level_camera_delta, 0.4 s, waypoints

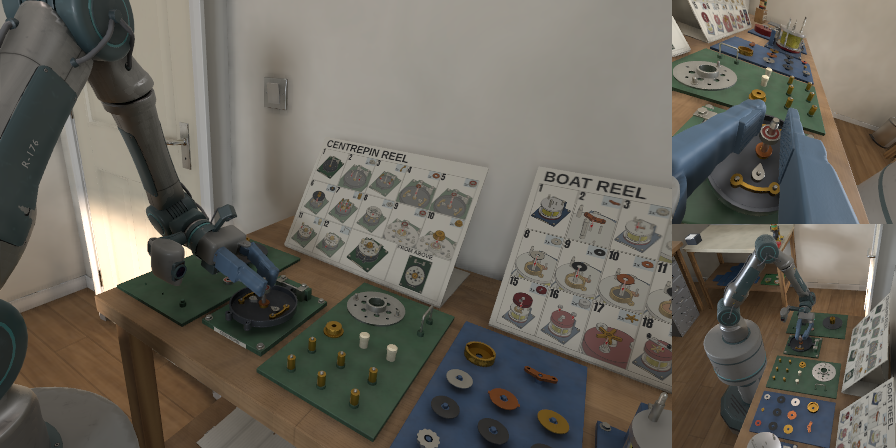R -105 357 592, 80 27 -54, -55 -4 -83, 21. Base. Camera 431, 3 37 93, 100 -7 0

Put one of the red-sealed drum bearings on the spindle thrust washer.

R500510500500500500496 B500500500
